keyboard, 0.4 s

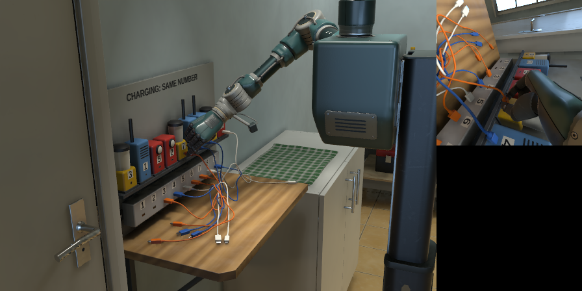R -101 443 1392, -62 74 26, -38 1 -93, 0, tips 17 37 124, 16 57 125, 7 45 62, -10 44 56, -22 42 51. Base. Camera 625, -1 29 96, 100 3 0

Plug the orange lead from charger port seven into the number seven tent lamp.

> a5 r1 w4
